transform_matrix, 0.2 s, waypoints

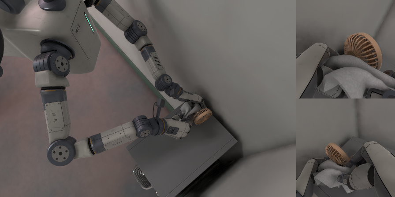R 508 -221 89, 29 64 -71, 91 -42 -1, 0, tips 15 36 125, 16 54 126, 6 45 63, -10 42 56, -22 42 51. L 567 -192 16, 34 -69 -64, -92 -39 -7, 22, tips 15 -21 124, 15 -72 126, 6 -45 63, -10 -43 56, -22 -41 51. Camera 440 -467 855, -12 38 -92, 99 13 -7
right matrix: 0.301 0.909 0.289 0.508 0.640 -0.417 0.645 -0.221 0.706 -0.009 -0.708 0.089; gripper: 0.000; thumb: 0.015 0.036 0.125; index: 0.016 0.054 0.126; middle: 0.006 0.045 0.063; ring: -0.010 0.042 0.056; little: -0.022 0.042 0.051
left matrix: 0.201 -0.919 0.339 0.567 -0.608 -0.389 -0.692 -0.192 0.768 -0.068 -0.637 0.016; gripper: 0.022; thumb: 0.015 -0.021 0.124; index: 0.015 -0.072 0.126; middle: 0.006 -0.045 0.063; ring: -0.010 -0.043 0.056; little: -0.022 -0.041 0.051

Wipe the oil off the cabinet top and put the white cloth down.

right matrix: 0.302 0.901 0.310 0.508 0.626 -0.433 0.649 -0.219 0.719 -0.002 -0.695 0.086; thumb: 0.020 0.079 0.102; index: 0.025 0.013 0.100; ring: -0.011 0.043 0.056; little: -0.021 0.041 0.052
left matrix: 0.205 -0.917 0.341 0.567 -0.602 -0.393 -0.695 -0.192 0.772 -0.063 -0.633 0.016; gripper: 0.007; thumb: 0.018 -0.056 0.113; index: 0.020 -0.039 0.113; ring: -0.011 -0.043 0.055; little: -0.021 -0.041 0.052
